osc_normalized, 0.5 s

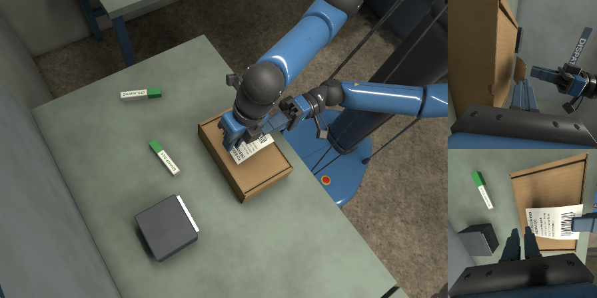R 617 5 153, 18 1 -98, -98 -4 -18, 14. L 510 0 119, 100 4 -7, 7 0 100, 0. Base. Camera 834 234 828, -26 -30 -92, -87 49 9

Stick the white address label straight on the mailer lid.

[-0.029, 0.002, -0.266, -0.001, 0.000, -0.014, 0.70, 0.022, 0.009, -0.139, -0.001, 0.102, 0.000, 1.00, 0.000, 0.000, 0.000]
